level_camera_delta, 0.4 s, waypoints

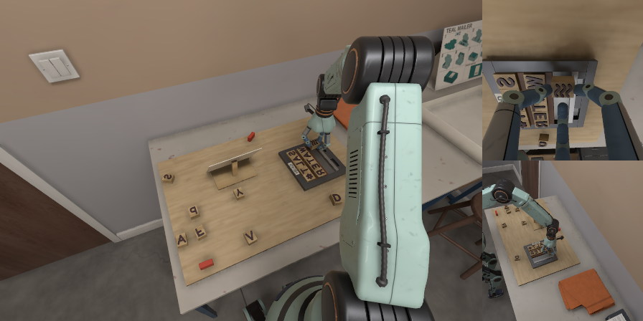R 298 643 586, 8 100 -6, 99 -9 -9, 32, tips 0 -27 147, 23 14 147, -16 9 144. Base. Camera 711, 0 79 62, 100 0 0

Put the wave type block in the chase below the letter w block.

R499511499502501495484t500506498i494492497m500500500 B500500500
